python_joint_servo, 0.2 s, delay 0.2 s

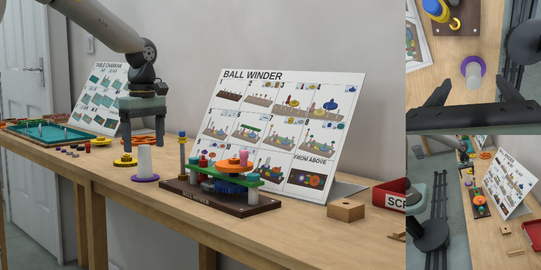R joints -15 20 -12 105 5 55 85, 522 43 88, 0 0 -100, -100 -10 0, 86. Torso joints 391. Base. Camera -102 -1028 328, 59 79 -17, 80 -60 -1
arm.servo_j([-0.256, 0.357, -0.204, 1.825, 0.087, 0.967, 1.487])
arm.gripper.move(0.086)
torso.move(0.391)
base.move(0.000, 0.000, 0.000)

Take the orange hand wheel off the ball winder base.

arm.servo_j([-0.236, 0.296, -0.219, 1.732, 0.072, 1.119, 1.466])
arm.gripper.move(0.046)
